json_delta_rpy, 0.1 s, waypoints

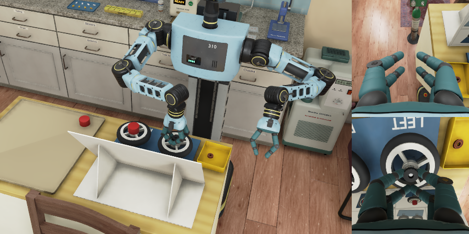R 478 -5 102, 0 0 -100, 6 100 0, 20, tips 19 -17 130, 19 19 131, -19 5 126, -19 -5 126. L 469 333 141, 65 -1 -76, -1 -100 0, 24, tips 19 20 130, 19 -21 131, -19 -20 131, -19 20 131. Base. Camera 1494 293 1112, -73 -21 -64, -31 95 4

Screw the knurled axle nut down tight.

{"right": {"rotation": {"roll": 0.0, "pitch": 0.0, "yaw": 1.7}, "grip": 0.15, "thumb": {"thumb_x": 0.0, "thumb_y": -0.6, "thumb_z": 0.0}, "index": {"index_x": 0.0, "index_y": 1.1, "index_z": 0.5}, "middle": {"middle_x": 0.0, "middle_y": 1.1, "middle_z": 0.5}, "ring": {"ring_x": 0.0, "ring_y": -0.6, "ring_z": 0.1}}, "left": {"position": {"x": 0.0, "y": -0.2, "z": 0.1}, "grip": 0.22, "index": {"index_x": 0.0, "index_y": -0.7, "index_z": 0.3}, "middle": {"middle_x": 0.0, "middle_y": -0.2, "middle_z": -0.1}, "ring": {"ring_x": 0.0, "ring_y": 0.6, "ring_z": -0.1}}, "base": {"forward": 0.0, "left": 0.2, "turn_left": 0.0}}
